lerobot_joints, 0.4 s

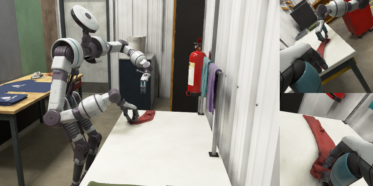R joints 25 29 -16 124 43 -75 -16, 549 -126 821, 5 5 -100, 66 74 8, 0, tips 24 55 150, 31 74 154, 6 70 153. L joints 78 93 -81 122 127 -42 -73, 455 355 924, 4 -17 -98, -26 95 -17, 76, tips 21 -10 153, 30 -106 155, 6 -106 154. Torso joints 489. Base. Camera 1280 -1706 1502, -37 89 -26, 92 39 0
{"right_j1.pos": 24.8, "right_j2.pos": 29.2, "right_j3.pos": -16.0, "right_j4.pos": 124.1, "right_j5.pos": 43.4, "right_j6.pos": -75.0, "right_j7.pos": -15.9, "right_grip.pos": 0, "right_thumb_x.pos": 23.9, "right_thumb_y.pos": 55.0, "right_thumb_z.pos": 149.8, "right_index_x.pos": 31.1, "right_index_y.pos": 74.1, "right_index_z.pos": 154.2, "right_middle_x.pos": 6.4, "right_middle_y.pos": 70.3, "right_middle_z.pos": 153.1, "left_j1.pos": 77.8, "left_j2.pos": 92.6, "left_j3.pos": -80.9, "left_j4.pos": 121.7, "left_j5.pos": 126.6, "left_j6.pos": -41.6, "left_j7.pos": -72.9, "left_grip.pos": 64, "left_thumb_x.pos": 21.2, "left_thumb_y.pos": -9.6, "left_thumb_z.pos": 153.0, "left_index_x.pos": 29.8, "left_index_y.pos": -106.2, "left_index_z.pos": 154.5, "left_middle_x.pos": 5.8, "left_middle_y.pos": -106.4, "left_middle_z.pos": 154.2, "t1.pos": 489.2, "forward.pos": 0.0, "left.pos": 0.0, "turn_left.pos": 0.0}

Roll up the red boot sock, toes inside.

{"right_j1.pos": 29.5, "right_j2.pos": 29.3, "right_j3.pos": -19.0, "right_j4.pos": 123.6, "right_j5.pos": 42.4, "right_j6.pos": -82.4, "right_j7.pos": -13.5, "right_grip.pos": 0, "right_thumb_x.pos": 25.3, "right_thumb_y.pos": 77.1, "right_thumb_z.pos": 139.6, "right_index_x.pos": 29.6, "right_index_y.pos": 53.5, "right_index_z.pos": 146.0, "right_middle_x.pos": 6.2, "right_middle_y.pos": 63.4, "right_middle_z.pos": 149.5, "left_j1.pos": 77.8, "left_j2.pos": 92.6, "left_j3.pos": -80.9, "left_j4.pos": 121.7, "left_j5.pos": 126.6, "left_j6.pos": -41.7, "left_j7.pos": -72.9, "left_grip.pos": 64, "left_thumb_x.pos": 21.1, "left_thumb_y.pos": -9.9, "left_thumb_z.pos": 153.0, "left_index_x.pos": 29.7, "left_index_y.pos": -106.6, "left_index_z.pos": 154.5, "left_middle_x.pos": 5.9, "left_middle_y.pos": -105.8, "left_middle_z.pos": 154.2, "t1.pos": 489.1, "forward.pos": 0.0, "left.pos": -0.1, "turn_left.pos": 0.0}
